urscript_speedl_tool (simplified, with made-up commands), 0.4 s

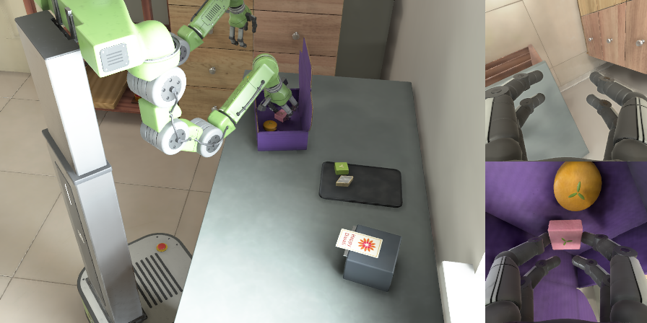R 141 1153 1586, 31 89 33, -73 0 68, 36, tips 18 -26 147, 18 26 147, -18 16 145, -18 -16 145. L 1 1055 1944, 18 93 32, 47 -37 80, 62, tips 18 39 147, 18 -39 146, -18 -39 146, -18 39 146. Base. Camera 1208, -1 66 75, 100 1 0

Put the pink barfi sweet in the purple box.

right: speedl(in_tool([0.024, 0.000, 0.045, -0.01, 0.00, 0.01]), a=5)
right: rq_move(212)
right: set_thumb([0.000, -0.004, -0.001])
right: set_index([0.000, 0.000, 0.000])
right: set_middle([0.000, 0.005, 0.000])
right: set_ring([0.000, -0.005, 0.000])
left: speedl(in_tool([0.000, 0.000, 0.000, 0.00, 0.00, 0.00]), a=5)
left: rq_move(129)
left: set_thumb([0.000, 0.000, 0.000])
left: set_index([0.000, 0.000, 0.000])
left: set_middle([0.000, 0.000, 0.000])
left: set_ring([0.000, 0.000, 0.000])
set_base([0.000, 0.000, 0.000])
